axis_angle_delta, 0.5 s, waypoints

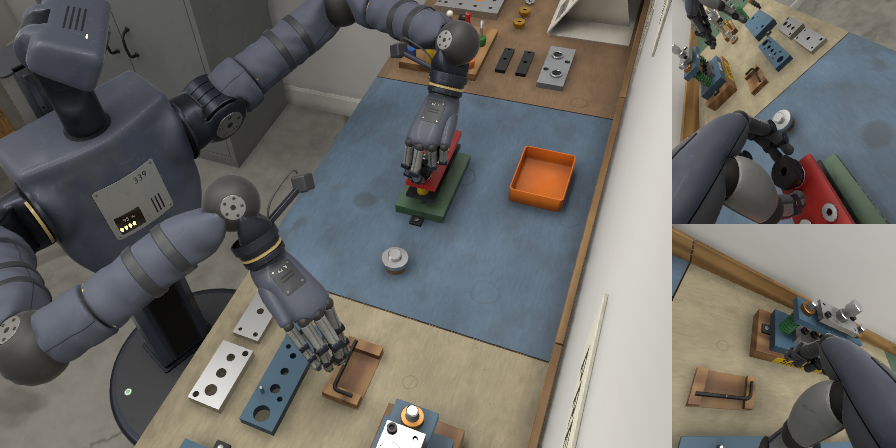R 573 37 153, 0 0 -100, 100 0 0, 96, tips 15 -12 123, 21 106 124, 4 106 125, -13 107 122, -28 104 102. L 440 415 114, -1 1 -100, -29 96 1, 40, tips 15 -19 124, 24 -74 125, 6 -75 126, -10 -40 66, -22 -40 59. Camera 1002 -218 915, -54 40 -74, 68 73 -10

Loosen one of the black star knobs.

right position: 0.0 0.0 0.0
left position: 0.1 -0.2 0.0; rotation: -0.02 -0.01 -1.00 25.5; gripper: 1.6; thumb: 0.2 -2.5 -0.7; index: -0.2 1.4 -0.3; middle: -0.1 1.4 -0.4; ring: 0.0 0.0 -0.2; little: 0.1 0.0 -0.2
